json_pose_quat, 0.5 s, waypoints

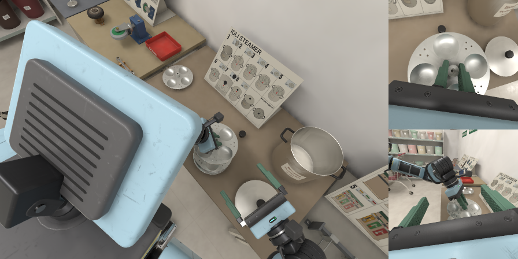R 354 -272 352, 39 92 -7, 89 -36 28, 110. L 483 -143 191, 43 -39 -81, -66 -75 0, 20. Base. Camera 207 -203 852, 36 22 -91, 55 -83 2
{"right": {"position": [0.354, -0.272, 0.352], "rotation": [0.291, -0.547, -0.485, -0.617], "gripper": 0.110}, "left": {"position": [0.483, -0.143, 0.191], "rotation": [0.110, 0.891, -0.337, 0.284], "gripper": 0.020}, "base": [0.000, 0.000, 0.000]}

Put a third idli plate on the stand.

{"right": {"position": [0.353, -0.273, 0.352]}, "left": {"position": [0.484, -0.146, 0.160], "gripper": 0.010}}
